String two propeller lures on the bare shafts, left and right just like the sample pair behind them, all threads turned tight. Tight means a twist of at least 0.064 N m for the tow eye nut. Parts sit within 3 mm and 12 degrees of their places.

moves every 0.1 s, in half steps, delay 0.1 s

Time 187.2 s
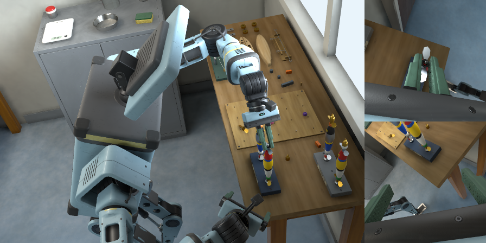C544 R511763426529560575581526448110e426738349 L530761476512578438402500481012e497723583

L500508500500516500500
L500506500
hold
hold
hold
L500500500500500500515
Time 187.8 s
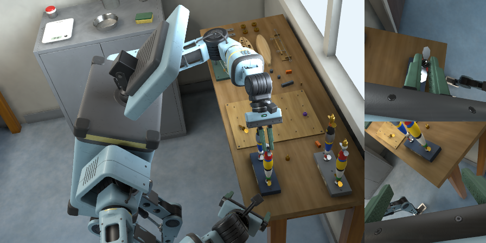C544 R511763426529560575581526448110e426738349 L530762476505578437400500491012e498727582

hold
hold
hold
L500488510
L498468524e491480521
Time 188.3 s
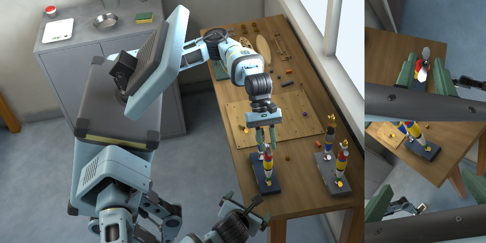C544 R511763426529560575581526448110e426738349 L530762476505578437400500491027e498727582

L497454546e484474536
L495450567500498500500e475478554
L497454587500494500500e466484568
L498466598500494500500e459494577
L497480603500492500500e456500575
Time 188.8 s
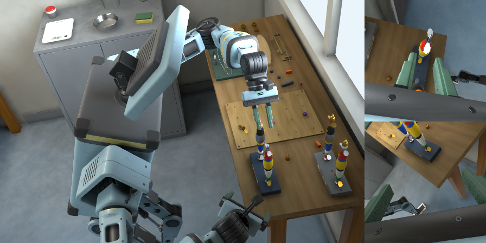C544 R511763426529559575581526448110e426738349 L529751493508578437401500488027e493722594

L499490604500492500500e450506575
L499508604502492501500e447516573
L497528603500492503500e445526569
L497542597500492500500e442526563
L498556593500492500500
